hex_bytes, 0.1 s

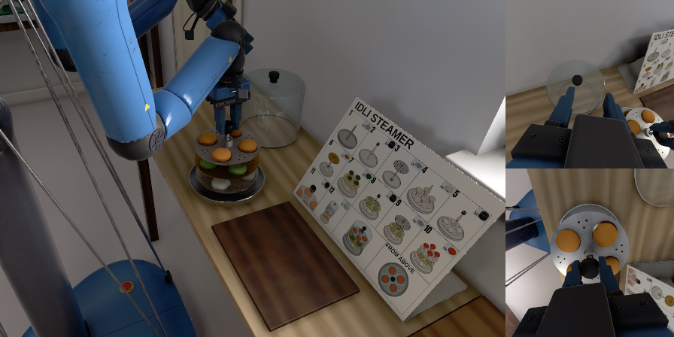R -34 562 866, 0 100 0, 84 0 54, 31. L 7 441 1095, 76 65 -3, -3 0 -100, 52. Base. Camera 744, 3 63 78, 100 -5 0

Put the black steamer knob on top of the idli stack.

8017FB81D800800800C85800800800800800800728800800800
